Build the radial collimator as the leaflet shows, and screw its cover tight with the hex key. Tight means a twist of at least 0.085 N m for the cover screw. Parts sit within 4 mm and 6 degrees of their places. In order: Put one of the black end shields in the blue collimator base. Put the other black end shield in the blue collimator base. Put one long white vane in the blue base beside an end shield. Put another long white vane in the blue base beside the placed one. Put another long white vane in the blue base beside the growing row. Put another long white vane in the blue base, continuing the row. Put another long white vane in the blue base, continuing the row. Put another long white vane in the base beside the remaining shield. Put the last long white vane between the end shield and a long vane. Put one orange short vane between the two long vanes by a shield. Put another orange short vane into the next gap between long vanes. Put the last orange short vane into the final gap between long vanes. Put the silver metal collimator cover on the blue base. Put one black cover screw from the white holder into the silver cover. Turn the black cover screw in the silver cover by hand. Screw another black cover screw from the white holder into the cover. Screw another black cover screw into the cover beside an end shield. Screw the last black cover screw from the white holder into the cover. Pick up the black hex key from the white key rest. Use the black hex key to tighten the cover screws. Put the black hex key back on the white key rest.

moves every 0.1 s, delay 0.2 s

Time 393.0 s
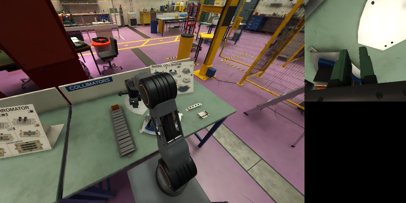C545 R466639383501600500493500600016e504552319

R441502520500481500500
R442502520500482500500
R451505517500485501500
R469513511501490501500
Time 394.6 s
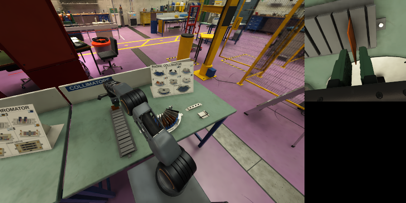C545 R431651394500600500456500590016e483578332

hold
hold
R500498500
R500486500
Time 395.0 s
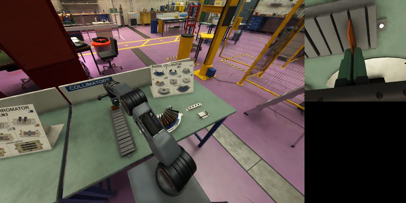C545 R431651394500600500456500590001e483578332

R502473501
R512463506
R523460510
R532462511500502500500
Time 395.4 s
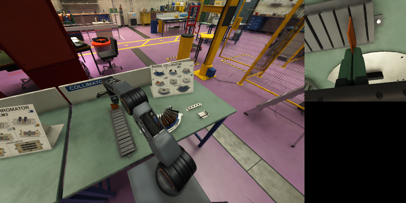C545 R433641395500600500456500590001e486574331

R539468508499504499500
R548479498499508499500
R554490488500512500500
R557495482501515500500
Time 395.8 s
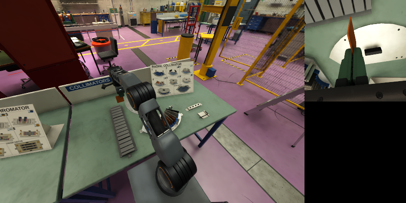C545 R450628398501600499462501593001e496564328

R557497481500515500500
R557498482499515500500
R558497481500515500500
R558497481500516499500
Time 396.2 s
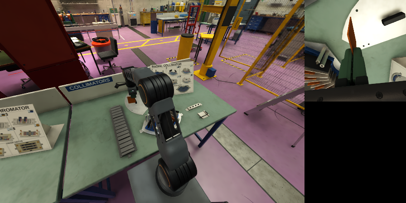C545 R474626390500600500484500599001e509550318

R557497481500516499500
R557498482499515500500
R557498482499515500500
R558497481500515499500
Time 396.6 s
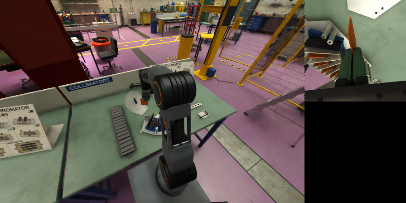C545 R499625382500600500507500600001e520542307

R558497481500515499500
R557497482500516499500
R557498482500516500500
R557498482499515500500
